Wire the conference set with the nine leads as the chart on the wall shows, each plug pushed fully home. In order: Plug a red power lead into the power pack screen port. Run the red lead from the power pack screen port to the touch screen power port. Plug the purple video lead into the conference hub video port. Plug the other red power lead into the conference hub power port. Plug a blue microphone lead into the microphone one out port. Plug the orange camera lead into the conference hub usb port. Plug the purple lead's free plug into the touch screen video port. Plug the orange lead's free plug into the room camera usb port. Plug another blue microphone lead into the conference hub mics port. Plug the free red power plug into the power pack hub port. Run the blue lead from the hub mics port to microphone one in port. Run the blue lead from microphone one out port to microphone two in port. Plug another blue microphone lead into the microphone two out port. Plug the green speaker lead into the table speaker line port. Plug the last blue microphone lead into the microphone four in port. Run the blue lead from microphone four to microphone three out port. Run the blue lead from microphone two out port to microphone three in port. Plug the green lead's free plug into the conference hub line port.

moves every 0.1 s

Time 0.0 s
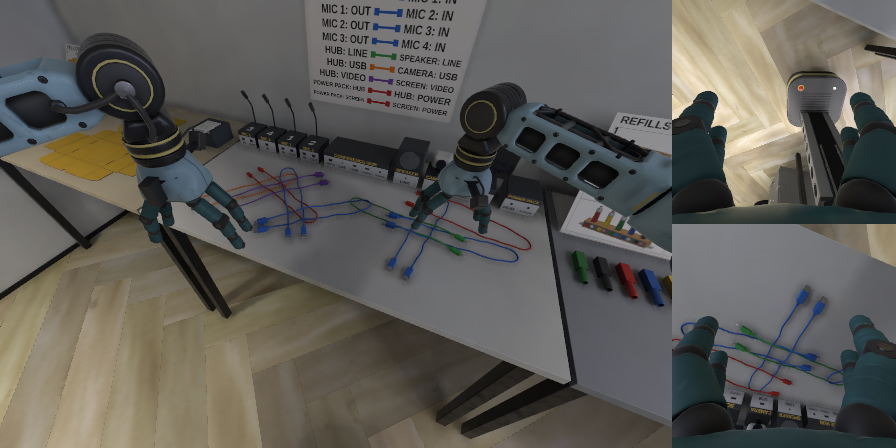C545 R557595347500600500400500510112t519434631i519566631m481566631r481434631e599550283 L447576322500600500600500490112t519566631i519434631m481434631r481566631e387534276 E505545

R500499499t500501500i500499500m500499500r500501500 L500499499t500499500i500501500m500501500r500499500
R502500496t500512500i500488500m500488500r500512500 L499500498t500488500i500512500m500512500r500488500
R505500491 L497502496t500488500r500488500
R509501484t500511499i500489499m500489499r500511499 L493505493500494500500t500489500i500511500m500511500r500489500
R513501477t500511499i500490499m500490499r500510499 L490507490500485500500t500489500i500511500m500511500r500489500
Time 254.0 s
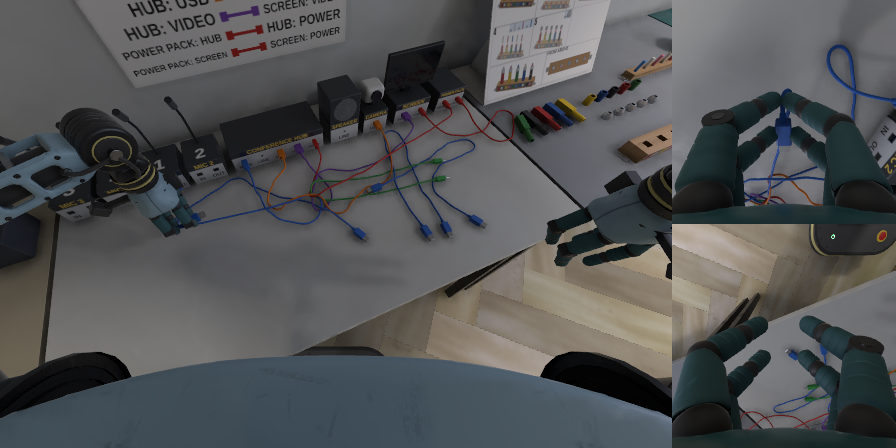C560 R592595292500600501400500500026t518479631i519521631m481521631r481479631e626546223 L418620321501600500440501580000t518506632i519490631m481487630r481512630e375558257 E500560

L468508516501449501500
L469510518500449501500
L470511519500449501500
L471513520500449501500
L473514521501449501500e505505512
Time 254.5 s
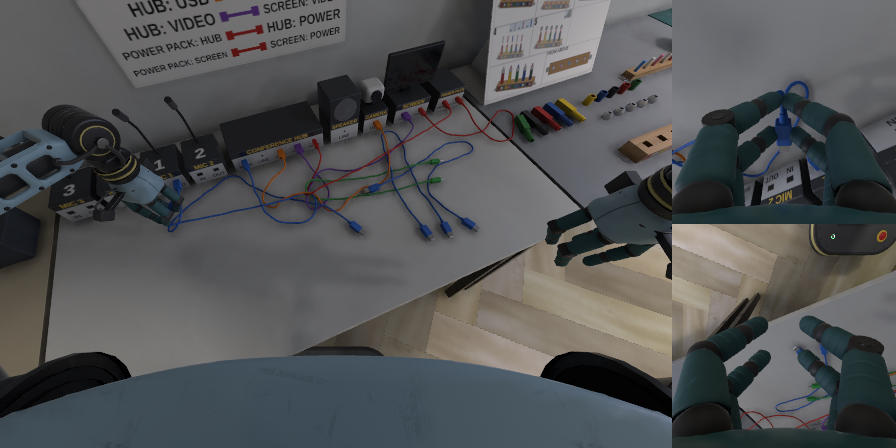C560 R592595292500600501400500500026t518479631i519521631m481521631r481479631e626546223 L404625329500600499401500516000t517505632i519490631m481487630r481512630e376559259 E500560

L476515522501451500500
L479515521501460500500
L482514519501471501500i500545460
L486512515500484501500
L490508510
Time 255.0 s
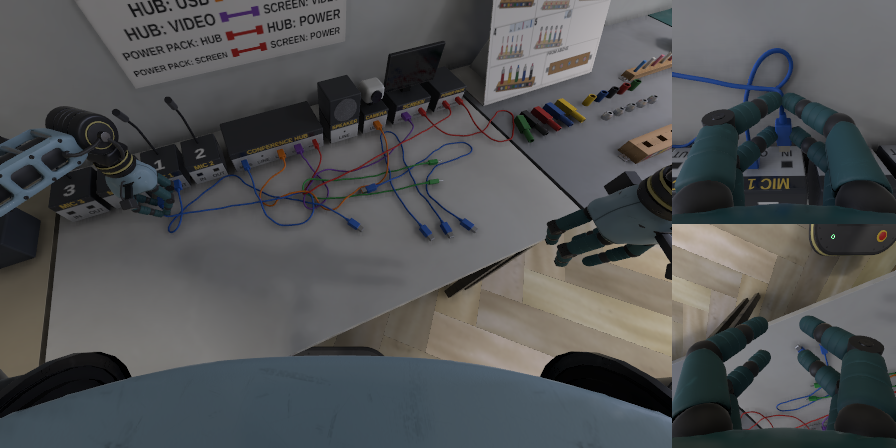C560 R592595292500600501400500500026t518479631i519521631m481521631r481479631e626546223 L396632338500600500408500462000t517505632i519491631m481487630r481512630e379563264 E500560

L495504506
hold
L499500500
hold
hold
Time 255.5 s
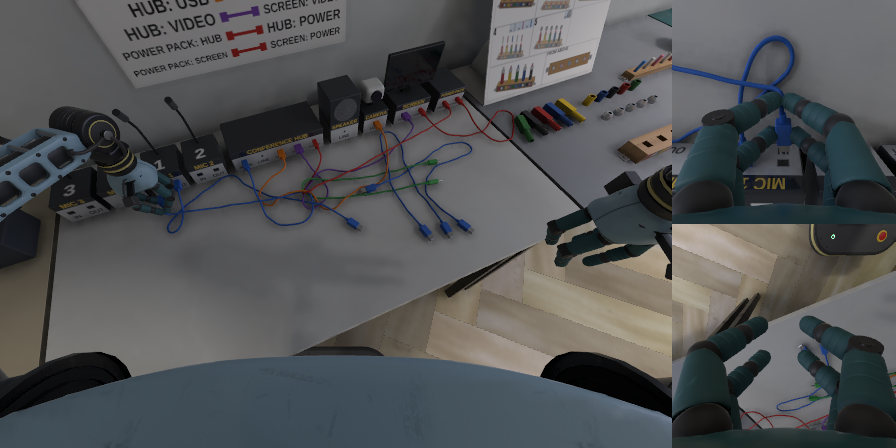C560 R592595292500600501400500500026t518479631i519521631m481521631r481479631e626546223 L394633339500600499408500460000t517505632i519491631m481487630r481512630e380564266 E500560

hold
L499500500502501501500
L498500501505503502500
L497500503506504503500
L497499503506505503500
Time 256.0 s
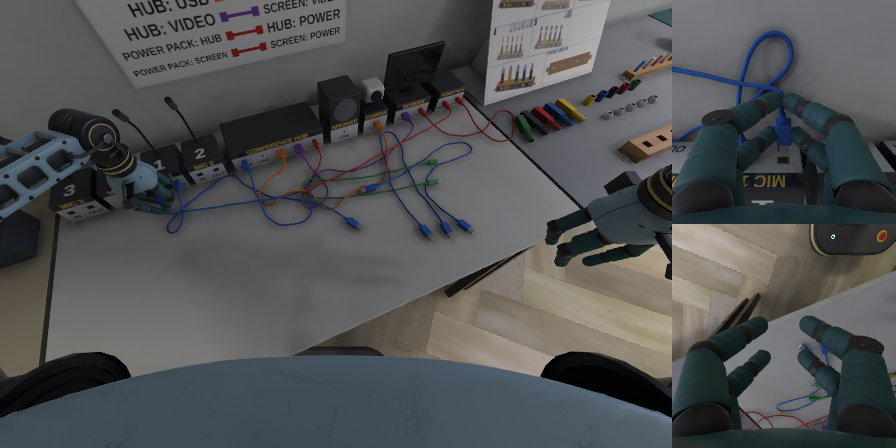C560 R592595292500600501400500500026t518479631i519521631m481521631r481479631e626546223 L394633340498600504407499463000t517505632i519491631m481487630r481512630e379563265 E500560

L497499504
L497499504503502501500
L497499505
L497499506
L497500506
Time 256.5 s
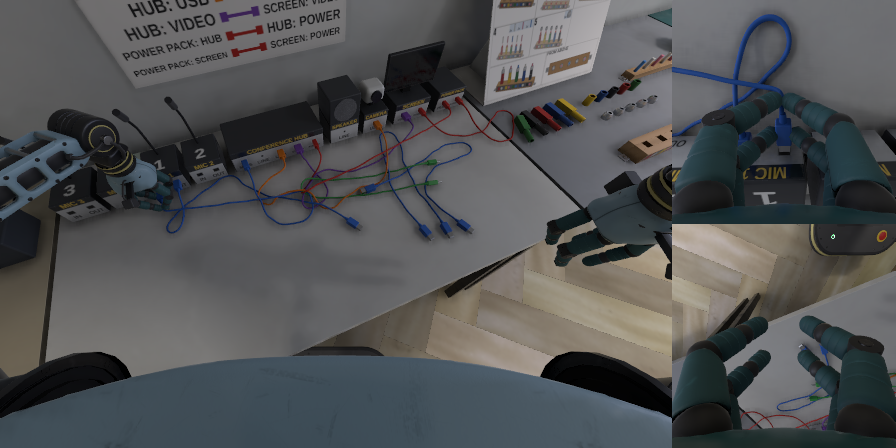C560 R592595292500600501400500500026t518479631i519521631m481521631r481479631e626546223 L393633343496600508406499466000t517505632i519491631m481487630r481512630e379563265 E500560

L497500506
L497500506
L496499506
L496500506
L496500507
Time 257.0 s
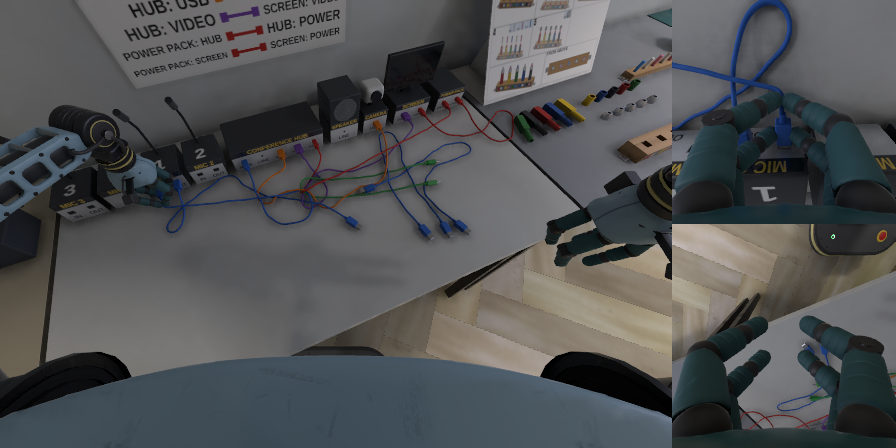C560 R592595293500600501400500500026t518479631i519521631m481521631r481479631e625546224 L392633345496600508406499466000t517505632i519491631m481487630r481512630e380564267 E500560

L496500507
L495500509
hold
L496501507
hold
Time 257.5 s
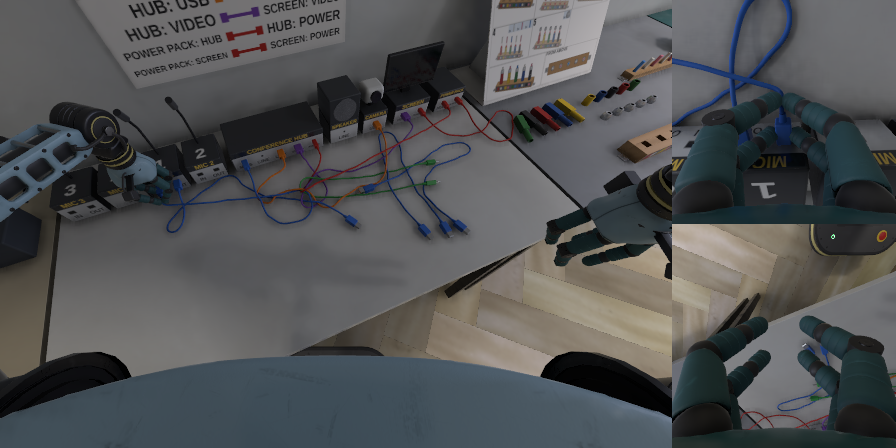C560 R592595293500600501400500500026t518479631i519521631m481521631r481479631e625546224 L391633347496600507406499466000t517505632i519491631m481487630r481512630e381565269 E500560

hold
hold
L497501504i500544461m500543465r500458466
Lt501476483i500535475m500534477r500466478
Lt501498495i500511493m500512494r500488494
L497501504t501514499i500490500m500494500r500507501
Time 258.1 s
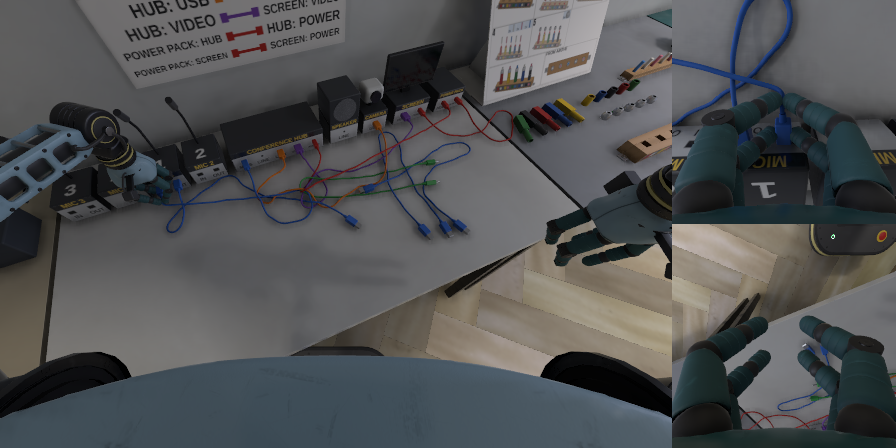C560 R592595293500600501400500500026t518479631i519521631m481521631r481479631e625546224 L391633347496600507406499466000t517507631i519491630m481487630r481513630e381565269 E500560

Lt501515500i500487501m500491501r500509502
Lt501515501i500485501m500490501r500510501
L501499500t501506501i500492501m500494501r500507501
L502496500t500501500i500498500m500498500
L504492501r500506501
